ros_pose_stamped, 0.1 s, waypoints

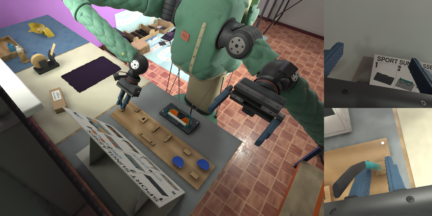R 630 6 50, 57 2 -82, 7 -100 3, 24. L 625 496 394, 100 2 -9, 2 -100 0, 110. Camera 922 553 719, -48 -45 -75, -73 69 5
right_pose: {position: {x: 0.6297, y: 0.0064, z: 0.0497}, orientation: {x: 0.953, y: 0.039, z: 0.300, w: 0.002}}
right_gripper: {position: 0.0244}
left_pose: {position: {x: 0.6249, y: 0.4955, z: 0.3939}, orientation: {x: -0.737, y: -0.006, z: -0.676, w: 0.009}}
left_gripper: {position: 0.1100}

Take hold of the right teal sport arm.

right_pose: {position: {x: 0.6292, y: 0.0059, z: 0.0502}, orientation: {x: 0.953, y: 0.039, z: 0.301, w: 0.001}}
right_gripper: {position: 0.0004}
left_pose: {position: {x: 0.6249, y: 0.4953, z: 0.3940}, orientation: {x: -0.736, y: -0.006, z: -0.676, w: 0.009}}
